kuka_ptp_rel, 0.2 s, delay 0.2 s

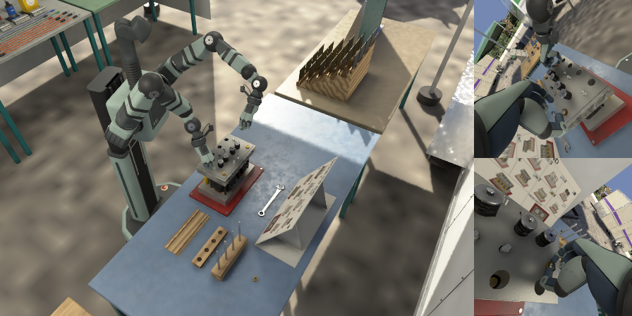R joints 150 -5 40 130 51 -7 62, 419 -134 198, -1 0 -100, 77 -64 -1, 5, tips 15 26 90, 15 52 92, 5 37 57, -8 34 51. L joints 132 18 35 79 0 -62 -89, 522 70 281, 0 0 -100, 21 98 0, 15, tips 14 -20 91, 14 -58 91, 5 -37 63, -8 -34 55. Torso joints 722. Base. Camera 885 -1115 1428, -22 64 -74, 95 31 -1

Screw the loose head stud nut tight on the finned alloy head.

R: PTP_REL {A1 -5.15, A2 -2.44, A3 -2.31, A4 -11.71, A5 5.33, A6 -16.00, A7 10.66}
R: GRIP(0.0)
L: GRIP(14.4)
